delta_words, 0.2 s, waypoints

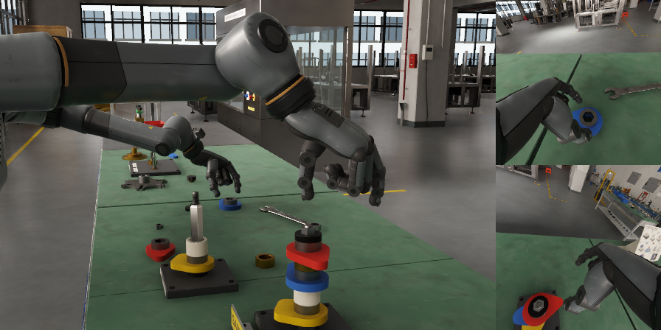R 123 176 678, 5 97 25, 93 4 -37, 48, tips 17 2 123, 27 90 125, 6 43 75, -13 40 67. L -63 368 1467, 29 89 -36, -68 -7 -73, 36, tips 17 -11 123, 27 -82 125, 6 -44 75, -13 -40 67. Base. Camera 415, 0 20 98, 100 0 0

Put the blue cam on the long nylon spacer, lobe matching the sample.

R right 0 close 1t500500500i501500500m500500500r500500500 L right 6 down 13 near 6 tipaway 0 close 2t499500500i500502500m500500501r500500501
